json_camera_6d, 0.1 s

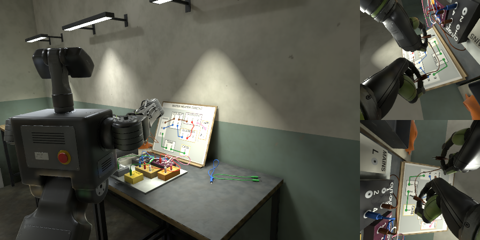R -192 125 1444, 81 55 21, -3 -31 95, 1, tips 17 35 106, 19 55 109, 7 45 63, -10 43 56, -22 41 51. L -272 47 1550, 54 26 80, -83 3 55, 0, tips 17 -35 106, 19 -56 108, 7 -45 63, -10 -43 56, -22 -42 51. Base. Camera 564, -4 -98 -21
{"right": {"position": [-0.192, 0.125, 1.444], "rotation": [-0.590, 0.774, 0.230, -0.032, -0.308, 0.951], "gripper": 0.001, "thumb": [0.017, 0.035, 0.106], "index": [0.019, 0.055, 0.109], "middle": [0.007, 0.045, 0.063], "ring": [-0.010, 0.043, 0.056], "little": [-0.022, 0.041, 0.051]}, "left": {"position": [-0.272, 0.047, 1.550], "rotation": [-0.119, 0.966, -0.228, -0.834, 0.027, 0.551], "gripper": 0.000, "thumb": [0.017, -0.035, 0.106], "index": [0.019, -0.056, 0.108], "middle": [0.007, -0.045, 0.063], "ring": [-0.010, -0.043, 0.056], "little": [-0.022, -0.042, 0.051]}, "base": [0.000, 0.000, 0.000]}

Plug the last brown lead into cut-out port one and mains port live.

{"right": {"position": [-0.192, 0.165, 1.451], "rotation": [-0.590, 0.774, 0.231, -0.032, -0.308, 0.951], "gripper": 0.000, "thumb": [0.018, 0.045, 0.100], "index": [0.021, 0.045, 0.103], "middle": [0.007, 0.045, 0.063], "ring": [-0.011, 0.042, 0.057], "little": [-0.022, 0.041, 0.051]}, "left": {"position": [-0.272, 0.067, 1.552], "rotation": [-0.120, 0.966, -0.229, -0.833, 0.028, 0.552], "gripper": 0.000, "thumb": [0.019, -0.044, 0.102], "index": [0.020, -0.047, 0.103], "middle": [0.007, -0.045, 0.063], "ring": [-0.011, -0.043, 0.056], "little": [-0.022, -0.042, 0.051]}, "base": [0.000, 0.000, 0.000]}
